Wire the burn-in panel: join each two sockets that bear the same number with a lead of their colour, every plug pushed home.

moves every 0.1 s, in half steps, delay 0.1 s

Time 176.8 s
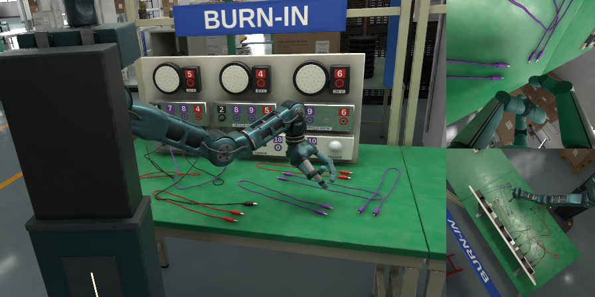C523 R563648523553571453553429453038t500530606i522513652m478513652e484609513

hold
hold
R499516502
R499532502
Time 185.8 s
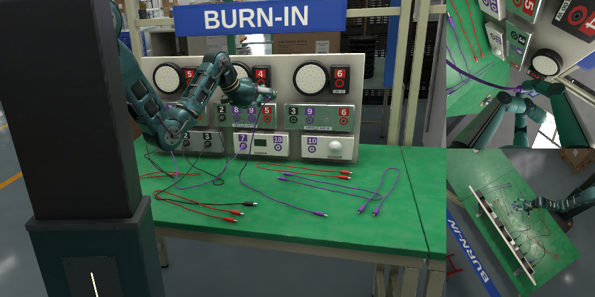C523 R523592573575537554530407522020t500530606i510506648m488507649e446593508

R435552556465464508500
R435556553462464506500
R435558553459464503500
R436558554460462499500
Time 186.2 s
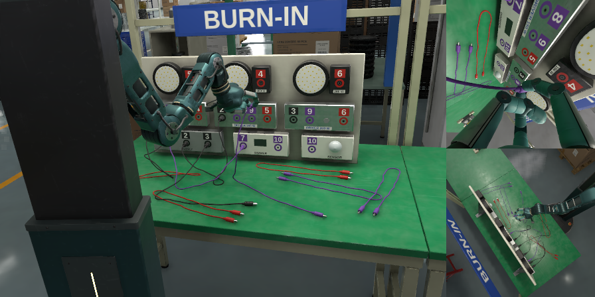C523 R510603584560553560525416549020t500530606i510506648m488507649e445591513

R439556556460462496500
R448548561465466495500
R462538564474472494500
R482524560484482495500
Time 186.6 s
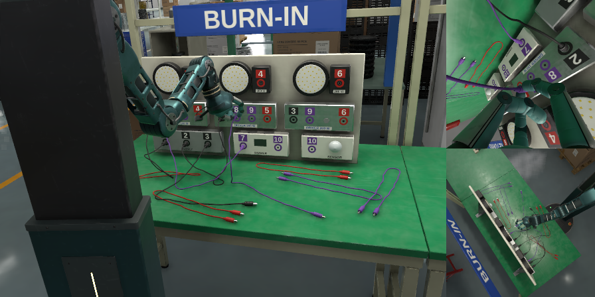C523 R496616598544570557504435576020t500530606i510506648m488507649e442586525

R500510548491492498500
R507502533
R505500519
R504500508
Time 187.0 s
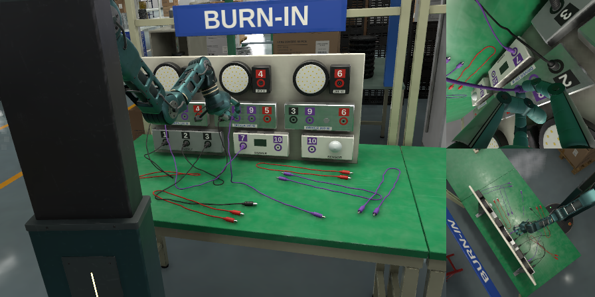C523 R495618606542572555498440580020t500530606i510506648m488507649e444582531

hold
R500498500
hold
hold
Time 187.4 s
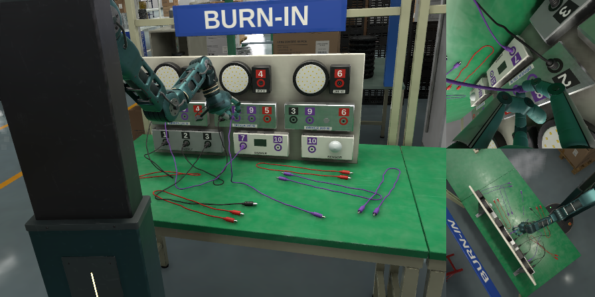C523 R496618608542572555499440580020t500530606i510506648m488507649e444581532

hold
hold
hold
R501500498
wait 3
R499508504500502500500
